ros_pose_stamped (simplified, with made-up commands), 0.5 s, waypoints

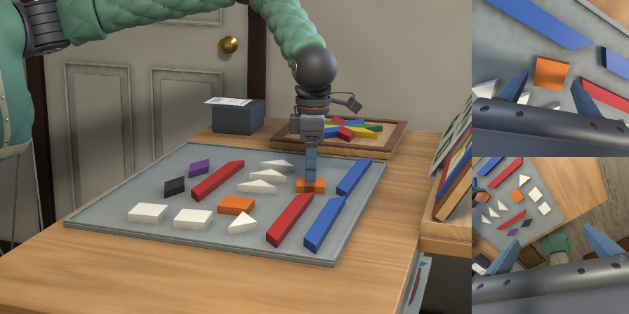R 774 -78 448, 0 0 -100, 0 -100 0, 110. L 892 281 53, 0 0 -100, 54 -84 0, 75. Camera 1659 -901 508, -60 74 -29, 77 63 0
right_pose: {position: {x: 0.7740, y: -0.0785, z: 0.4484}, orientation: {x: 1.000, y: 0.000, z: -0.001, w: 0.001}}
right_gripper: {position: 0.1100}
left_pose: {position: {x: 0.8919, y: 0.2806, z: 0.0525}, orientation: {x: -0.959, y: -0.283, z: 0.000, w: 0.000}}
left_gripper: {position: 0.0752}

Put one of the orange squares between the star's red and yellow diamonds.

right_pose: {position: {x: 0.7745, y: -0.0778, z: 0.4482}, orientation: {x: 1.000, y: 0.000, z: 0.000, w: 0.001}}
left_pose: {position: {x: 0.8927, y: 0.2814, z: 0.0304}, orientation: {x: -0.959, y: -0.283, z: 0.000, w: 0.000}}
